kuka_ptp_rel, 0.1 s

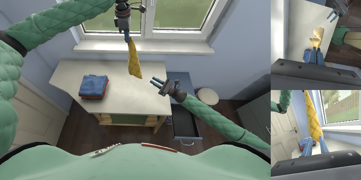R joints 2 46 -37 116 -14 19 50, 604 -120 1013, 53 84 14, 85 -53 0, 24. L joints 75 34 -69 114 84 -101 -16, 685 38 1260, 0 -9 -100, -100 4 0, 2. Torso joints 893. Base. Head 0 57. Camera 132 -2 1638, 53 0 -85, 0 -100 0

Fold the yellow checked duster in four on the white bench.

L: GRIP(0.1)
